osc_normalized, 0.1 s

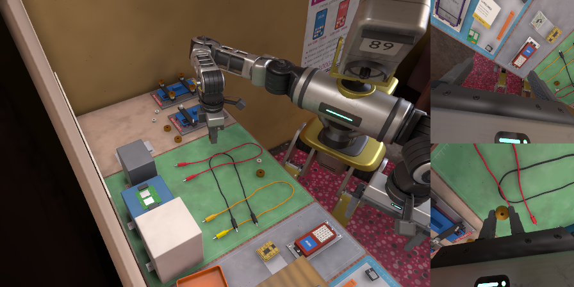R 277 -316 91, 1 0 -100, 65 76 1, 25. L 381 199 217, 0 0 -100, 0 -100 0, 110. Base. Camera 840 138 794, -55 -43 -71, -62 79 -1

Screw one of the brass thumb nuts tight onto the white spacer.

[-0.058, -0.144, 0.000, -0.002, 0.001, -0.042, 1.00, 0.000, 0.000, 0.000, 0.000, 0.000, 0.000, -1.00, 0.000, 0.000, 0.000]
